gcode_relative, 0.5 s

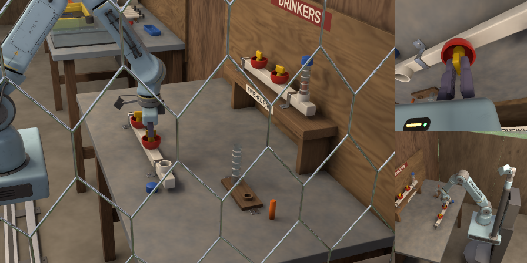R 494 -46 91, 0 0 -100, 23 97 0, 9. Base. Camera 150 -1421 787, 30 84 -44, 94 -33 1

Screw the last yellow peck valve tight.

G91 G1 X4.0 Y-2.5 Z-1.2 A0.3 B-0.1 C-56.7 S6.2
